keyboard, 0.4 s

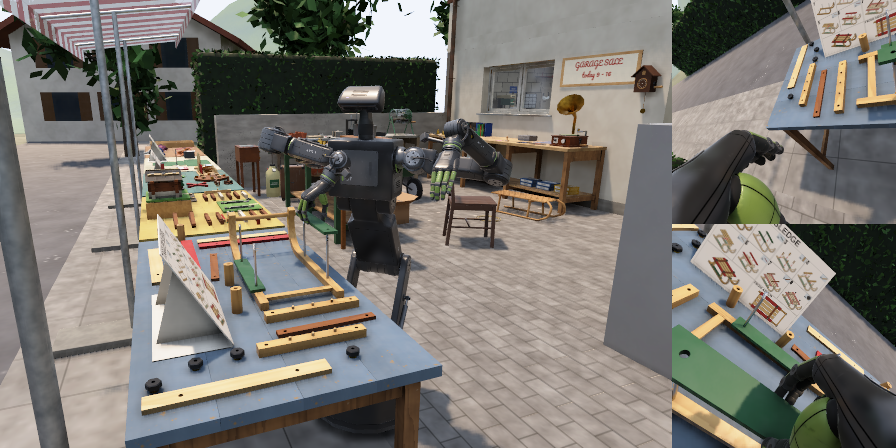R -79 392 1564, -1 100 0, -93 -1 -38, 41, tips 15 14 124, 23 70 125, 6 71 125, -10 43 56, -22 42 51. L 333 281 1465, 0 100 0, 47 0 88, 96, tips 15 12 123, 21 -106 124, 4 -106 125, -13 -107 122, -28 -104 102. Base. Camera 592, 0 25 97, 100 0 0

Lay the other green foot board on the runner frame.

R> a2 f9 x15
